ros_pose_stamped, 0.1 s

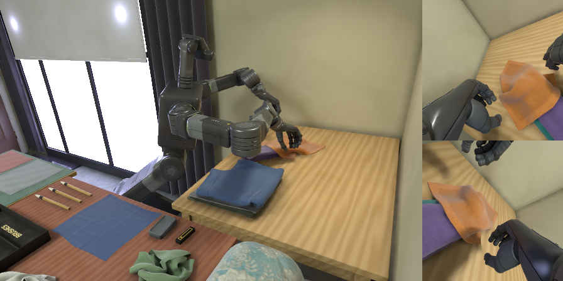R 507 -120 851, 23 -13 -96, 75 66 9, 25, tips 15 27 124, 21 68 125, 4 67 125, -12 68 121, -27 70 109. L 460 86 923, -5 -1 -100, -98 -18 5, 30, tips 15 -24 124, 21 -69 125, 4 -69 126, -12 -69 121, -28 -72 110. Base. Camera 226 -1292 1413, -5 92 -40, 100 2 -7
right_pose: {position: {x: 0.5070, y: -0.1200, z: 0.8514}, orientation: {x: 0.412, y: 0.902, z: -0.012, w: 0.132}}
right_gripper: {position: 0.0250}
right_thumb: {thumb_x: 0.0154, thumb_y: 0.0275, thumb_z: 0.1238}
right_index: {index_x: 0.0209, index_y: 0.0675, index_z: 0.1253}
right_middle: {middle_x: 0.0041, middle_y: 0.0674, middle_z: 0.1253}
right_ring: {ring_x: -0.0121, ring_y: 0.0679, ring_z: 0.1213}
right_little: {little_x: -0.0271, little_y: 0.0700, little_z: 0.1088}
left_pose: {position: {x: 0.4597, y: 0.0860, z: 0.9234}, orientation: {x: 0.766, y: -0.642, z: -0.017, w: 0.019}}
left_gripper: {position: 0.0302}
left_thumb: {thumb_x: 0.0151, thumb_y: -0.0240, thumb_z: 0.1242}
left_index: {index_x: 0.0206, index_y: -0.0694, index_z: 0.1253}
left_middle: {middle_x: 0.0043, middle_y: -0.0690, middle_z: 0.1255}
left_ring: {ring_x: -0.0124, ring_y: -0.0694, ring_z: 0.1214}
left_little: {little_x: -0.0275, little_y: -0.0716, little_z: 0.1095}
base: {forward: 0.0000, left: 0.0000, turn_left: 0.000}

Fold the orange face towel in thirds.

right_pose: {position: {x: 0.5154, y: -0.1076, z: 0.8396}, orientation: {x: 0.348, y: 0.928, z: -0.003, w: 0.130}}
right_gripper: {position: 0.0247}
right_thumb: {thumb_x: 0.0154, thumb_y: 0.0281, thumb_z: 0.1244}
right_index: {index_x: 0.0210, index_y: 0.0665, index_z: 0.1253}
right_middle: {middle_x: 0.0041, middle_y: 0.0664, middle_z: 0.1253}
right_little: {little_x: -0.0271, little_y: 0.0695, little_z: 0.1088}
left_pose: {position: {x: 0.4597, y: 0.0859, z: 0.9234}, orientation: {x: 0.766, y: -0.642, z: -0.017, w: 0.019}}
left_gripper: {position: 0.0304}
left_thumb: {thumb_x: 0.0153, thumb_y: -0.0241, thumb_z: 0.1242}
left_index: {index_x: 0.0207, index_y: -0.0698, index_z: 0.1253}
left_middle: {middle_x: 0.0044, middle_y: -0.0697, middle_z: 0.1257}
left_ring: {ring_x: -0.0125, ring_y: -0.0694, ring_z: 0.1214}
left_little: {little_x: -0.0275, little_y: -0.0715, little_z: 0.1095}
base: {forward: 0.0002, left: -0.0001, turn_left: 0.000}
